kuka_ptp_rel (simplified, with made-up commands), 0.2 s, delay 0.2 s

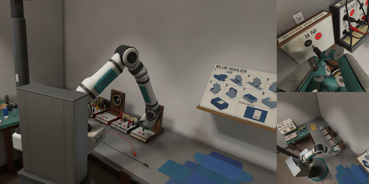R joints 36 40 111 74 39 -99, 589 -197 109, 54 35 -77, 84 -14 53, 21, tips 0 24 109, 8 -5 143, -16 -18 82, -6 5 143, -16 -5 147. Torso joints 704. Base. Camera -720 -542 787, 91 29 -30, 33 -94 9

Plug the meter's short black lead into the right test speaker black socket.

PTP_REL {A1 -0.73, A2 0.63, A3 -0.92, A4 -3.18, A5 -1.43, A6 3.38}
GRIP(19.9)
